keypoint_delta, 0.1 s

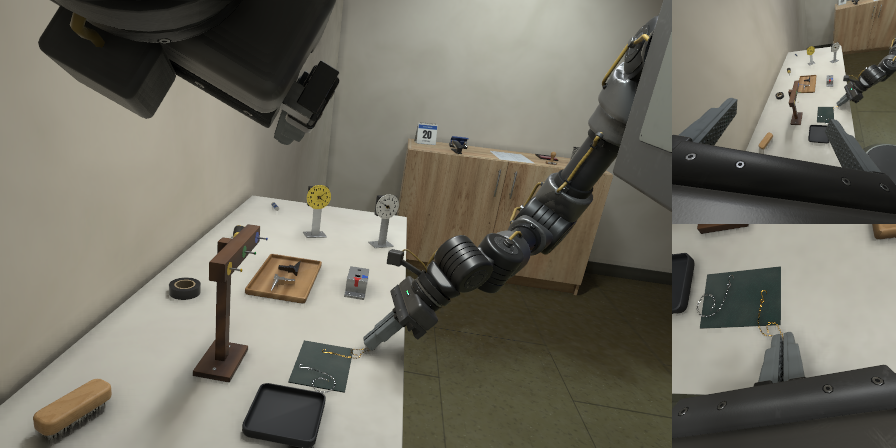R 111 464 733, -64 77 -2, -3 0 100, 2. L -77 13 276, -15 34 93, 91 42 -1, 110. Camera 1285, 3 33 94, 99 -10 0

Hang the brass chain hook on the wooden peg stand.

R523499491500500495500500504 L500500500
